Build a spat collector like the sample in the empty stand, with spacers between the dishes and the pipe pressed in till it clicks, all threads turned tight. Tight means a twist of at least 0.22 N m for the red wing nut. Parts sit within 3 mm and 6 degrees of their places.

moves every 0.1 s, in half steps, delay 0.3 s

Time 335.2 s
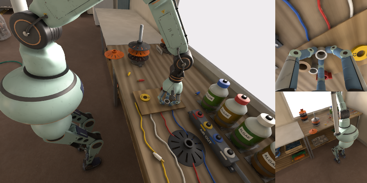C542 R557622375500600500426500567025t500480646i518510646m482510646e500495382

R492418526
R480414554
R471420581500504500500
R464430596500510500500
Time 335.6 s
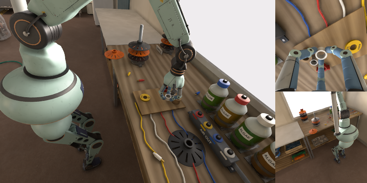C542 R556609378500600500426500567025t500480646i518510646m482510646e493487384

R463436602501512502500
R462438603501516502500
R462438603501518502500
R462438603501520502500
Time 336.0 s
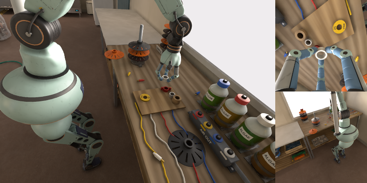C542 R549592398500600500430500571025t500480646i518510646m482510646e481476393

R462440603501522502500
R462438603501524502500
R462438603501524502500
R462440603500524500500
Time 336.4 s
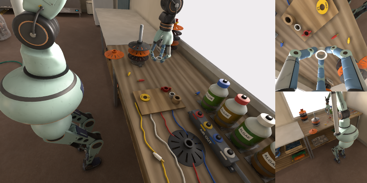C542 R540579420500600500441501581025t500480646i518510646m482510646e471469400

R462440603500524500500
R463440605503522500500
R463444605503518500500
R460450607501516502500
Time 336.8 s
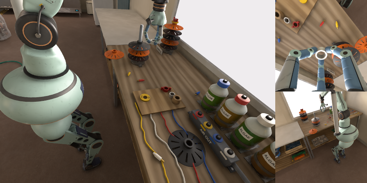C542 R532565443500600499457501590025t500480646i518510646m482510646e463467405

R458462608501514502500
R463482602503510500500
R467498589503506500500
R477512559
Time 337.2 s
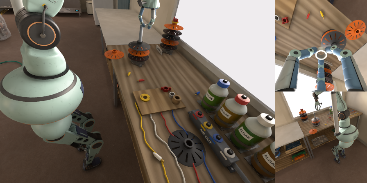C542 R523554466500600499469501595025t500480646i518510646m482510646e460468413

R489520533
R495516514
hold
hold
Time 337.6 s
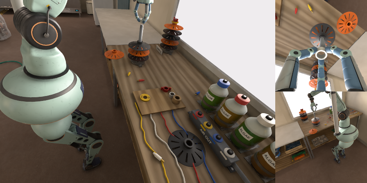C542 R518556481500600500472500596025t500480646i518510646m482510646e461471420

hold
R502510499
R502522499
R500528500
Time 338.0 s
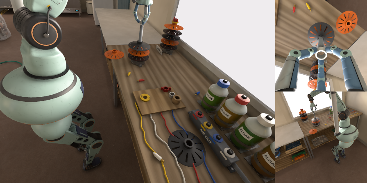C542 R518556481500600500472500596025t500480646i518510646m482510646e461471420

R500532500
R501548502i483493492m514491493
R501562502
R498572501
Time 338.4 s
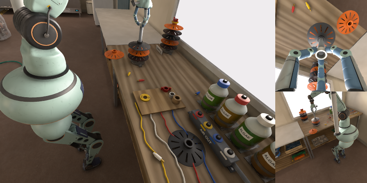C542 R518562481500600500472500596025t500479646i519510646m482510646e462472421

R498576501
R501564502
R500546500t500509497i488494495m512494495
R498524501t500503499i496498499m504498499
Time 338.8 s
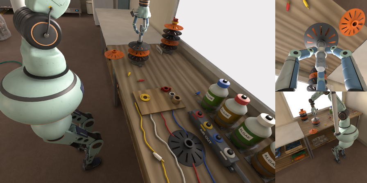C542 R518577481500600500472500596025t500479646i518510646m481509646e465476424

Rt500499500i501501500m499500500
R500502500t500497500i503502500m497502500
Rt500496500i504503500m496503500
Rt500486500i512507500m488508500
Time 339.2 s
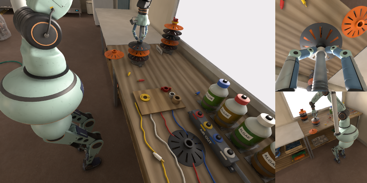C542 R518583481500600500472500596028t500478646i519511646m480510646e467478426

Rt500488500i510506500m490507500
Rt500492500m493505500
Ri503502500
R502490496
